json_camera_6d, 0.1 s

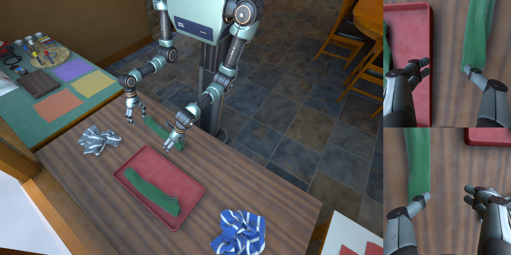R -318 -51 1130, 9 83 56, -61 49 -63, 66, tips 0 -42 146, 12 41 147, -12 41 147. L -103 93 1015, -31 58 76, 61 -49 62, 66, tips 0 42 146, 12 -41 147, -12 -41 147. Base. Camera 1724, 0 -62 -78
{"right": {"position": [-0.318, -0.051, 1.130], "rotation": [0.788, 0.286, -0.546, -0.610, 0.485, -0.627], "gripper": 0.066, "thumb": [0.000, -0.042, 0.146], "index": [0.012, 0.041, 0.147], "middle": [-0.012, 0.041, 0.147]}, "left": {"position": [-0.103, 0.093, 1.015], "rotation": [-0.731, -0.653, 0.196, 0.607, -0.492, 0.625], "gripper": 0.066, "thumb": [0.000, 0.042, 0.146], "index": [0.012, -0.041, 0.147], "middle": [-0.012, -0.041, 0.147]}, "base": [0.000, 0.000, 0.000]}

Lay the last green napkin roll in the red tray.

{"right": {"position": [-0.293, -0.069, 1.161], "rotation": [0.772, 0.308, -0.556, -0.618, 0.565, -0.546], "gripper": 0.068, "thumb": [0.000, -0.043, 0.146], "index": [0.012, 0.041, 0.147], "middle": [-0.012, 0.042, 0.147]}, "left": {"position": [-0.083, 0.073, 1.049], "rotation": [-0.749, -0.635, 0.187, 0.616, -0.565, 0.549], "gripper": 0.068, "thumb": [0.000, 0.043, 0.146], "index": [0.012, -0.041, 0.147], "middle": [-0.012, -0.042, 0.147]}, "base": [0.000, 0.000, 0.000]}
